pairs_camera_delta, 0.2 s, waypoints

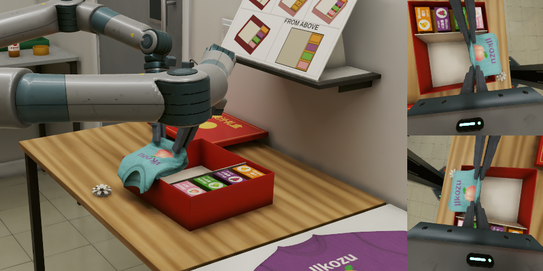R -62 31 1615, -37 80 46, 78 1 62, 6. L -119 6 1687, 4 100 -6, -78 -1 -62, 6. Base. Camera 714, 2 -94 -33

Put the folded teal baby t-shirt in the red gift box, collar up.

R: position x=+11 y=+16 z=+15 rotation rx=-0.5 ry=-0.4 rz=+0.5 grip=-3 | L: position x=+11 y=+16 z=+14 rotation rx=-0.5 ry=+0.0 rz=+0.6 grip=-1 | base forward=+0 left=+0 turn_left=+0.0
